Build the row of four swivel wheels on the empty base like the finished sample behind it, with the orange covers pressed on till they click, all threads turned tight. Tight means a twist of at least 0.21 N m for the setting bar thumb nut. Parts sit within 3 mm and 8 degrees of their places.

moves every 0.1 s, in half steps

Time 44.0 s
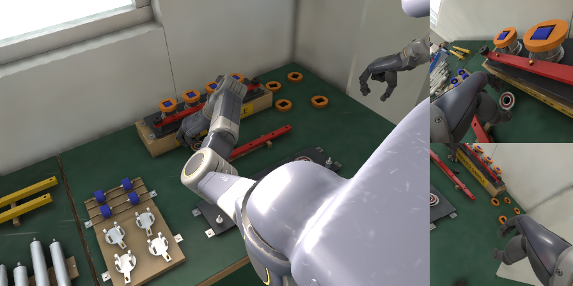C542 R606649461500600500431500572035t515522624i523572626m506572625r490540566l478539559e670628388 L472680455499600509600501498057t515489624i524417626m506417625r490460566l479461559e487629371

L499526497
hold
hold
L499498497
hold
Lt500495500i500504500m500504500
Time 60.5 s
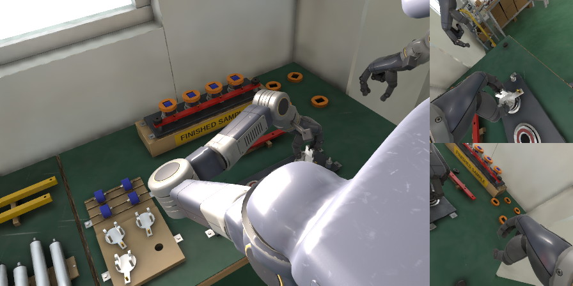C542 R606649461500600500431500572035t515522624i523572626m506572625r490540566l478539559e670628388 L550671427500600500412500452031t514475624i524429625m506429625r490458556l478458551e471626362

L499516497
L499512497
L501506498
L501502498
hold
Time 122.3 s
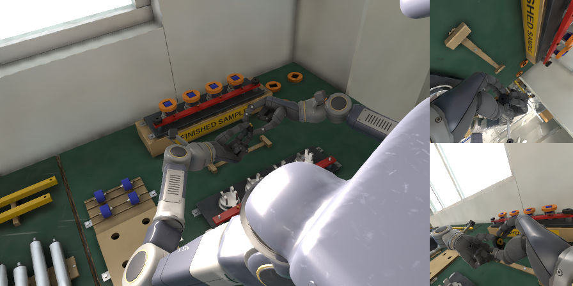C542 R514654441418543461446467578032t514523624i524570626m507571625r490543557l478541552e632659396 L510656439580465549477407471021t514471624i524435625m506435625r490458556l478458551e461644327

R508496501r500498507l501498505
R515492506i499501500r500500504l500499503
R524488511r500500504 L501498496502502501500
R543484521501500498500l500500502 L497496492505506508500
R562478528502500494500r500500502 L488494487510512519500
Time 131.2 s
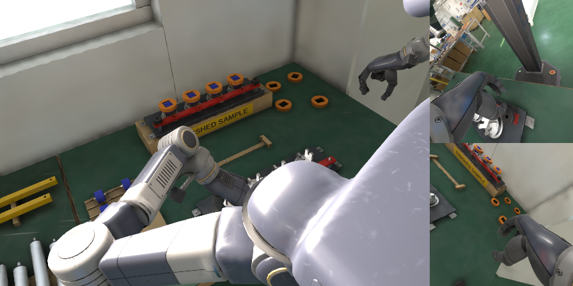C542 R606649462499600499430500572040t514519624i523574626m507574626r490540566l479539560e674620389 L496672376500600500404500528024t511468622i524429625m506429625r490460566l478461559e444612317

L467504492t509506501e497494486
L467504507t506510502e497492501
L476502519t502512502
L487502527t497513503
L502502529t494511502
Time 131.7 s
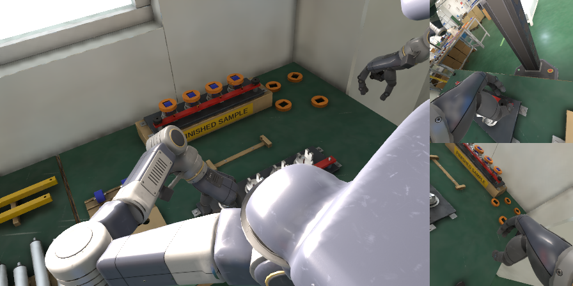C542 R605649462500600499430500572040t514519624i523574626m507574626r490540566l479539560e673620389 L490672379500600500404500527035t523479625i524429625m506429625r490460566l478461559e443611318

L516498525t491507501
L527498514t491502500
L532498501t493498499
L528498487t496495499
L522500476t499492499e498498489
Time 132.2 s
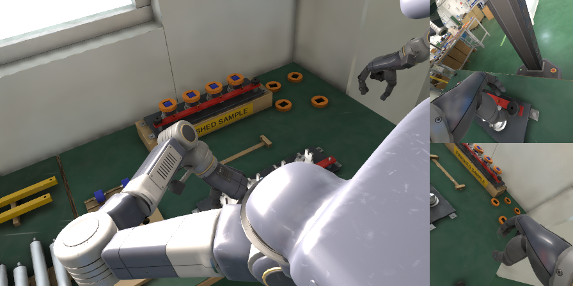C542 R605649462500600499430500572040t514519624i523574626m507574626r490540566l479539560e674620389 L497672381500600500404500527042t508486624i524429625m506429625r490460566l478461559e444613322

L510500469t503491499e496494481
L496500466t507491500
L484500470t510493500
L473500475t514496501
L466500487t514504502
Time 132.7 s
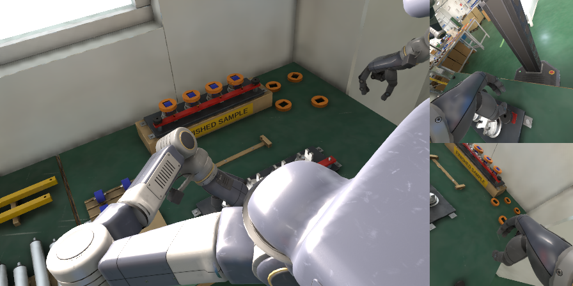C542 R606649462499600499430500572040t514519624i523574626m507574626r490540566l479539560e674620389 L495672375501600500404501528023t514467622i524429625m506429625r490460566l478461559e443612316

L464502504t510509502
L471504519t505512502
L483504528t499513502
L494500521t495510502
L501498509t493506501
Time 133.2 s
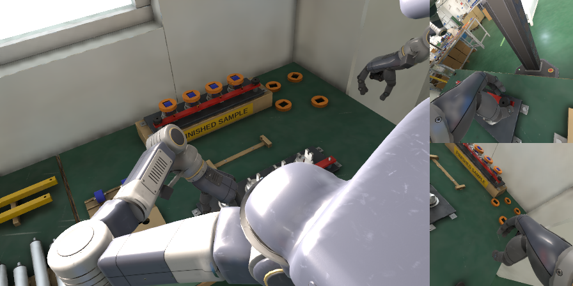C542 R605649462500600499430501572040t514519624i523574626m507574626r490540566l479539560e673620389 L490672380501600500404501527038t521482625i524429625m506429625r490460566l478461559e443612319

Lt493502500
Lt494499500
Lt495497500
Lt497496500
Lt498495499
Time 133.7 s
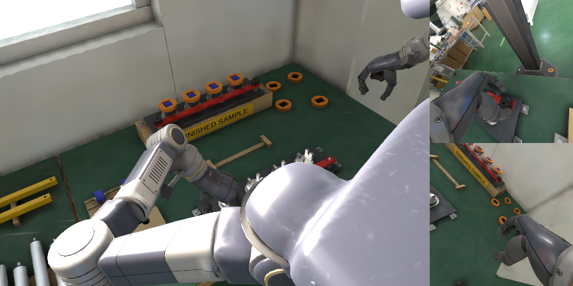C542 R605649462500600499430500572040t514519624i523574626m507574626r490540566l479539560e674620389 L490672380500600500404500527039t514483625i524429625m506429625r490460566l478461559e443612319

L508500507t499494499e500496511
L516498515t499494499e502496522
L526498510t499493499e503500520
L532498501t499492499e503504514
L530500488t501491499e501504503
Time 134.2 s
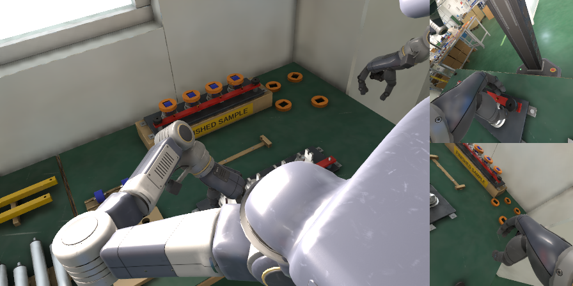C542 R605649462500600499430501572040t514519624i523574626m507574626r490540566l479539560e673620389 L495672382500600500404500527038t511482625i524429625m506429625r490460566l478461559e444612322

L524500477t503490499e499502491
L512498468t505491499
L498500465t508494499
L484502470t508499500
L473502481t506503501
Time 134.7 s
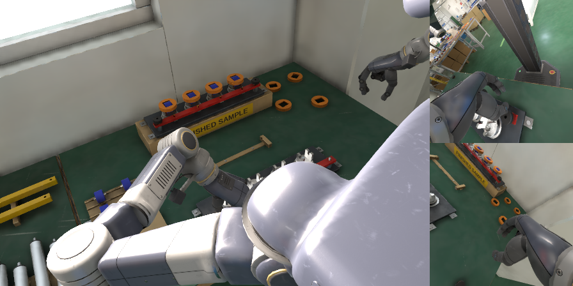C542 R606649462500600499430500572040t514519624i523574626m507574626r490540566l479539560e674620389 L496672375500600500404500528025t516469622i524429625m506429625r490460566l478461559e443612317

L470502495t503505501
L469502508t501508502
L478500519t498510502
L487500527t495511502e501494526
L501502530t493510501
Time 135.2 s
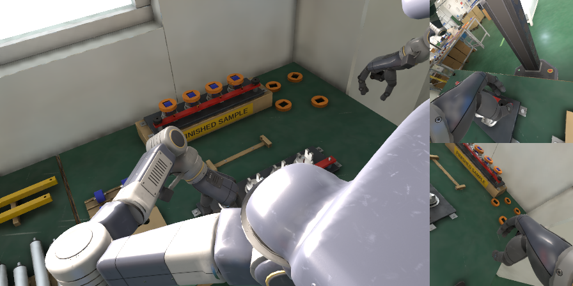C542 R605649462500600499430500572040t514519624i523574626m507574626r490540566l479539560e673620389 L490672378500600499404500527032t523476624i524429625m506429625r490460566l478461559e443612317

L517500528t490506501
L528498517t491501500
L532498501t494497499
L528498487t497495499
L522498476t500494499
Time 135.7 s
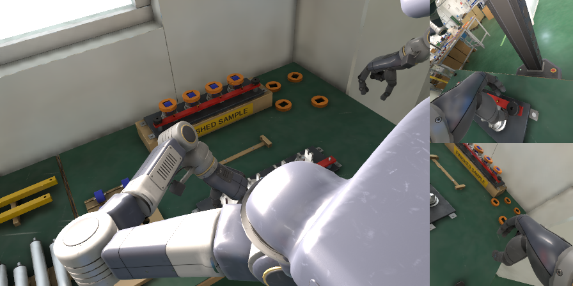C542 R605649462500600499430500572040t514519624i523574626m507574626r490540566l479539560e674620389 L497673381500600500404500528040t508484624i524429625m506429625r490460566l478461559e444612322

L510500469t504492500e496496481
L498500467t508492500
L484500468t512494501
L470502471t513499501
L462502488t511504502
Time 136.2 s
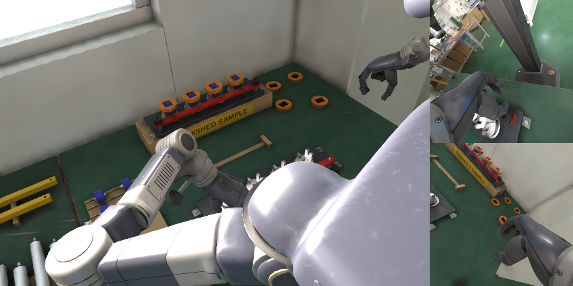C542 R606649462499600499430500572040t514519624i523574626m507574626r490540566l479539560e674620389 L495672374500600500404500528026t516470623i524429625m506429625r490460566l478461559e443612316

L463504507t507508502
L474502524t502508501
L489500530t499506500
L506498528t496504500e502494533
L519498524t495501500
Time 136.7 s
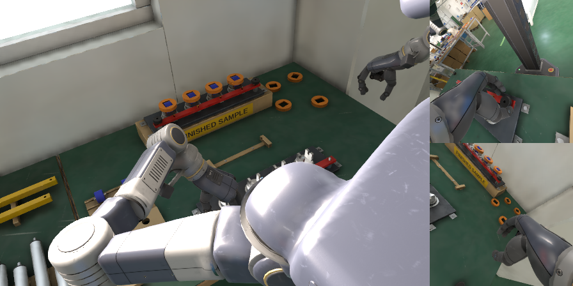C542 R605649462500600499430500572040t514519624i523574626m507574626r490540566l479539560e673620389 L491673381500600500404500527039t520483625i524429625m506429625r490460566l478461559e443612320

L527498513t494498500
L533498502t495495499
L533500487t497493499
L527500474t500491499
L512498464t503492499
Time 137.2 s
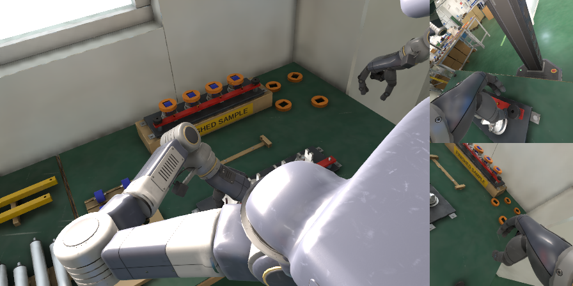C542 R605649462500600499430500572040t514519624i523574626m507574626r490540566l479539560e674620389 L498673380500600500404500528036t509479624i524429625m506429625r490460566l478461559e444613322

L498498461t506493500e495496468
L481502467t508496500e495494468
L468502477t507501501e496498471
L464502493t505505501e498496484
L465502508t502507502e499498497
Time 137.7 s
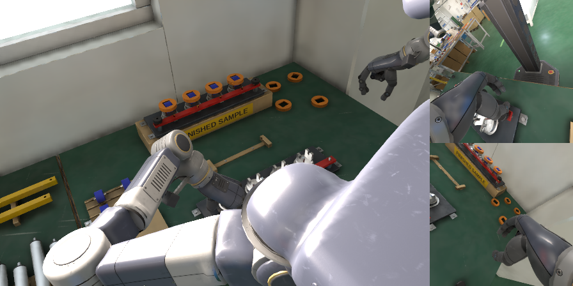C542 R605649462500600499430500572040t514519624i523574626m507574626r490540566l479539560e673620389 L493672375501600500404501528026t520470623i524429625m506429625r490460566l478461559e443612315

L475502520t499509502e501498515
L487500529t496510502e502496529
L496500522t495507501
L501500509t493504500
Lt495501499
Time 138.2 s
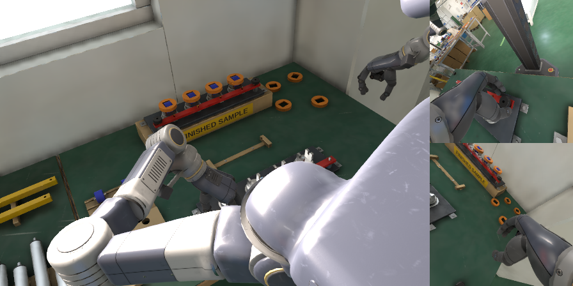C542 R605649462500600499430500572040t514519624i523574626m507574626r490540566l479539560e673620389 L490673380500600500404501527038t516482625i524429625m506429625r490460566l478461559e443611319

Lt496499499
Lt498498499
Lt499497500
Lt500497500
L509498505t500496500
L520496514t501496500
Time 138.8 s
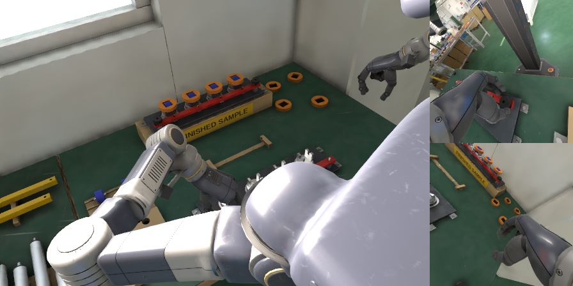C542 R605649462500600499430500572040t514519624i523574626m507574626r490540566l479539560e673620389 L490673380500600500404500527037t513481625i524429625m506429625r490460566l478461559e443611320

L528498511
L532498501t501493499
L530498488
L526498476t503490499
L513500466t506490499
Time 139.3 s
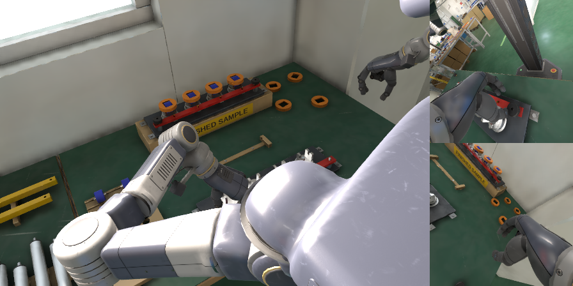C542 R605649462500600499430500572040t514519624i523574626m507574626r490540566l479539560e674620389 L497672381500600500404500528035t510478624i524429625m506429625r490460566l478461559e444612322

L498500467e496498473
L484500468t511495500e495490474
L474500473t515497500
L466500487t515503501
L466502504t508508502
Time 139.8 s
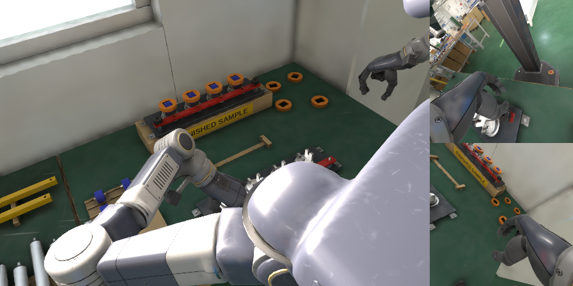C542 R606649462500600499430500572040t514519624i523574626m507574626r490540566l479539560e674620389 L494672375500600500404500528025t520469622i524429625m506429625r490460566l478461559e443611316

L476502519t502509502
L490500526t498508501
L505498526t495506501
L517498524t492504500
L528498515t491499500
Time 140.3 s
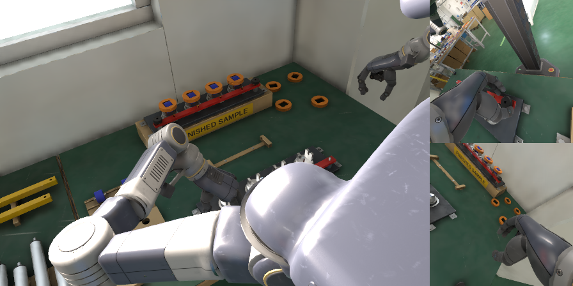C542 R605649462500600499430500572040t514519624i523574626m507574626r490540566l479539560e673620389 L491673381500600500404500527040t521484625i524429625m506429625r490460566l478461559e444612321

L535498505t492495499e503498520
L532498489t495492499
L526500476t499490499
L513500466t502491500
L500500461t506492500
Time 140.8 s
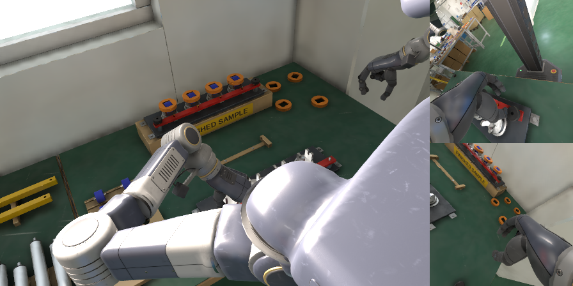C542 R606649462500600499430500572040t514519624i523574626m507574626r490540566l479539560e674620389 L498673379500600500404500528034t508478624i524429625m506429625r490460566l478461559e444612321

L483500466t507496500
L470500471t513498501
L464498482t519500502e496492481
L460502498t518508503e498492495
L468504518t511513503e499494513
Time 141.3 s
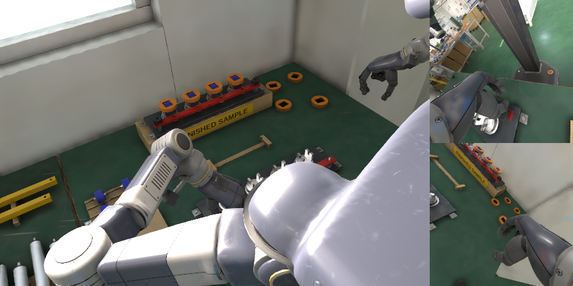C542 R606649462499600499430500572040t514519624i523574626m507574626r490540566l479539560e674620389 L492672375500600500404500528024t520467623i524429625m506429625r490460566l478461559e443611315

L483502532t503513502
L503500531t499508501
L520500525t495505500
L529498513t494502500
L534498500t493497500
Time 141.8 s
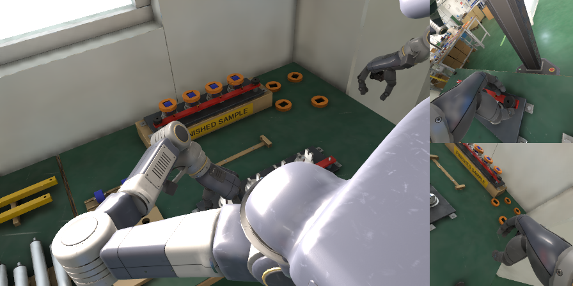C542 R605649462500600499430500572040t514519624i523574626m507574626r490540566l479539560e673620389 L493673383500600500404500527042t520486625i524429625m506429625r490460566l478461559e444612322

L531498486t495493500
L527498474t497489499e498498489
L514498465t501487499e496496477
L501500460t506486499e495498468
L485500462t510488499
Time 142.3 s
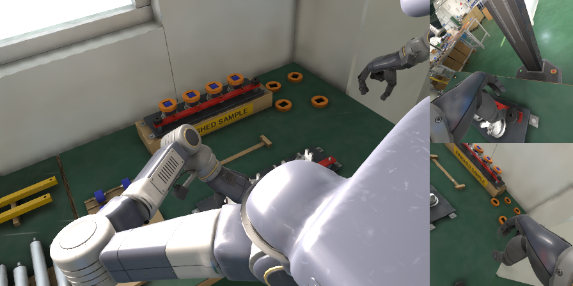C542 R606649462500600499430500572040t514519624i523574626m507574626r490540566l479539560e674620389 L498672378500600500404500528032t506476623i524429625m506429625r490460566l478461559e443612319

L470502471t513495500
L463502490t509502501
L465502508t505505501
L477500521t501506502
L489500528t498507501
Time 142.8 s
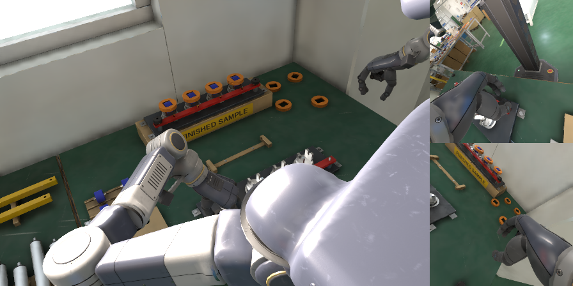C542 R605649462500600499430500572040t514519624i523574626m507574626r490540566l479539560e673620389 L490673377500600500404500527029t522473624i524429625m506429625r490460566l478461559e443612316

L498498521t495506501
Lt492504500
Lt493501500
Lt494499500
Lt496498500
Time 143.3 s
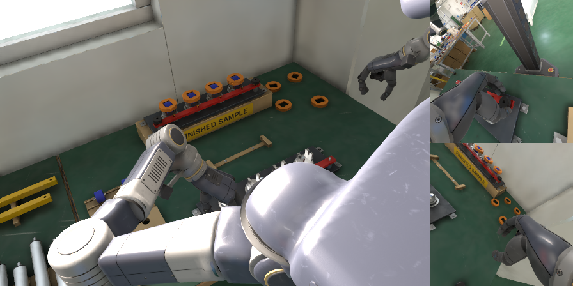C542 R605649462500600499430500572040t514519624i523574626m507574626r490540566l479539560e674620389 L490673380500600500404500527037t515481625i524429625m506429625r490460566l478461559e443612319

L501500498t497497500
L501500498500498500500t498496499
L494498500500482500500e498496484
L487496501500462500500t499496499
L487498499500436500500t500497500e498502433
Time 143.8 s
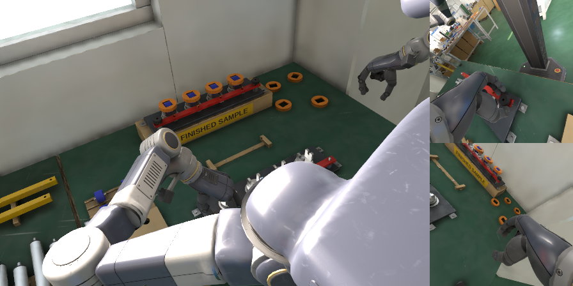C542 R605649462500600499430500572040t514519624i523574626m507574626r490540566l479539560e674620389 L488672380500600500400500507033t513477624i524429625m506429625r490460566l478461559e443612315

L494500498502412501500t502500500e503504409
L499498497502400501500
L501498498500398500500e512492408
L501500498501406498500
L501500498500414500500
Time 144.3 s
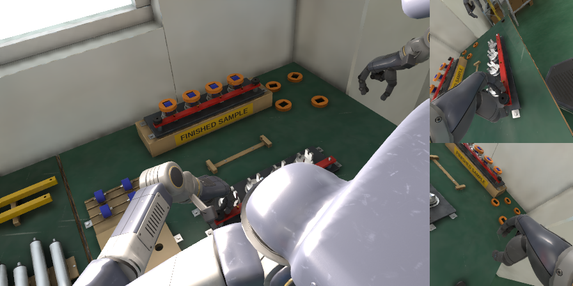C542 R605649462500600499430500572040t514519624i523574626m507574626r490540566l479539560e673620389 L488673380500600500433500426034t514477624i524429625m506429625r490460566l478461559e446610291

L503498497500420500500e513502454
L503498497501422498500e532562456
L503500499502422501500m500501500e540592468
L498498499502440501500t501492500i500508500m500509500
L497496501502472501500t501497500i500501500m500502500
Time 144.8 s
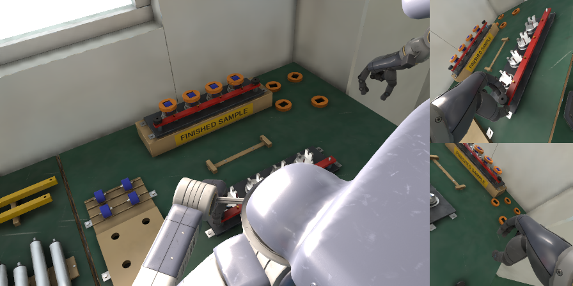C542 R605649462500600499430500572040t514519624i523574626m507574626r490540566l479539560e673620389 L488672380501600501489501401026t515474624i524433625m506434625r490460566l478461559e453623282

Lt502484496i499507498m500507497r500500498l501500499
Lt500501500i500504500m500501500r500500501l501500500
Lt500502501i500502501m500499501r500500501
Lt500491498i500501500m500503499r500499500
L499502497498512499500t502475492i499507497m500510496r500500497l500500498
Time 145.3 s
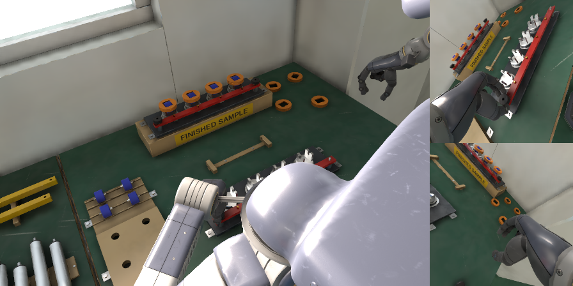C542 R605649462500600499430500572040t514519624i523574626m507574626r490540566l479539560e673620389 L488672380500600501489501401022t515472624i524435625m506435625r490459566l479461559e453624282

L499502497498532499500t502478493i499508497
L499500497500552500500t502478492i499509497m500510496r500500497l501500497
L501500498500568500500t501477492i498510497m499511496r500500497
L501500498500578500500t499475490i498512496m499512495r500500497l501499498e479474537
L503500499500588500500t498472488i498514495m500513494r500500497l500500498
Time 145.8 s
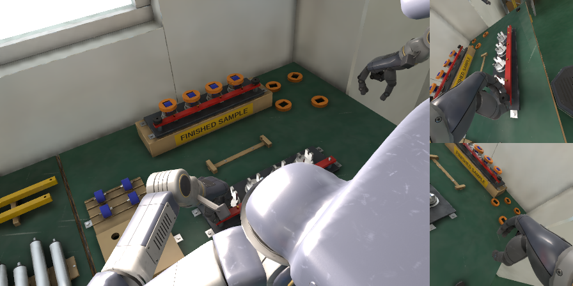C542 R605649462500600499430500572040t514519624i523574626m507574626r490540566l479539560e673620389 L487673380500600500436500423018t520469623i523434625m505437624r490460561l479460555e447613287

L503498499503578499500t497469486i498517494m500514493r500500497l500500498
L503498497503544499500l500500498
Lt494469486r500499497l500499498
L503498497500504500500l500499498
hold
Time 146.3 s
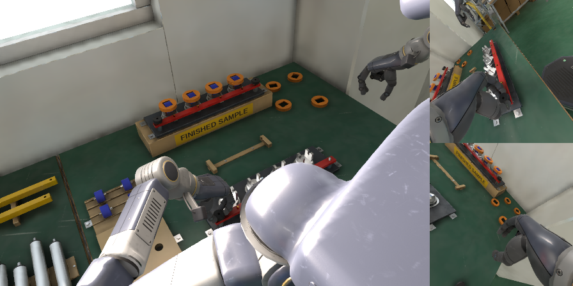C542 R605649462500600499430500572040t514519624i523574626m507574626r490540566l479539560e674620389 L487673380500600501417501444017t522468623i522434624m504438624r490459557l479459552e446615293

L503498497t492470486r499499499l500499499
L503498497500504500500
L503498497500514500500t491470486r500498499
L503498497500526500500e494496528
L503498497500540500500t490470486
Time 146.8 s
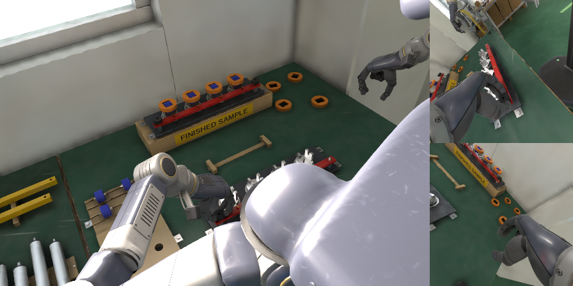C542 R605649462500600499430500572040t514519624i523574626m507574626r490540566l479539560e674620389 L487673380501600501411501455017t521468623i522434624m504438624r490457556l478458551e445615296

L503498497500540500500
L503498497498524499500t489470486
hold
Lt487470485
hold
